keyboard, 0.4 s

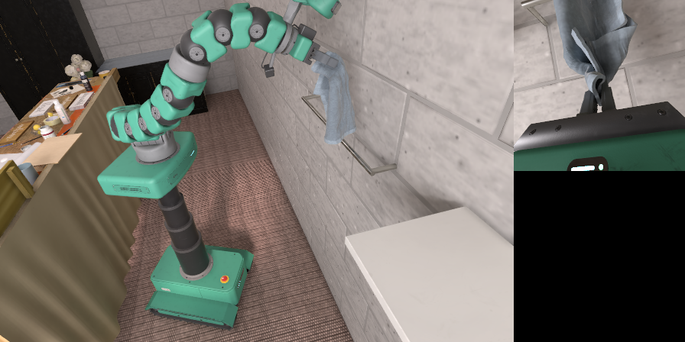R 157 236 756, 83 53 19, -22 0 98, 8. Camera 1640, -7 59 81, 99 12 0

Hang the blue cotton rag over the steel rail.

> d44 f12 w52 q7 j2 x4
